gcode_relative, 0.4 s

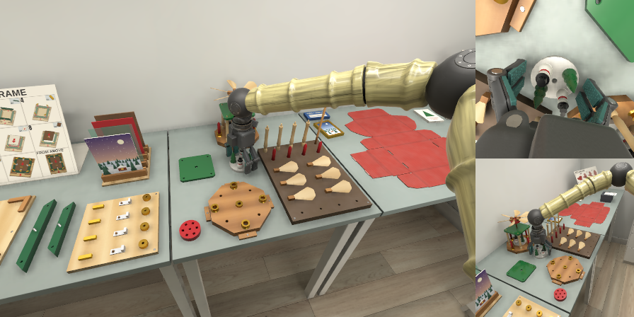R 750 108 18, -1 0 -100, 71 71 -1, 101. Camera 133 14 574, 74 13 -66, 17 -99 0

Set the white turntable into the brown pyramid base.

G91 G1 X0.0 Y0.1 Z-5.1
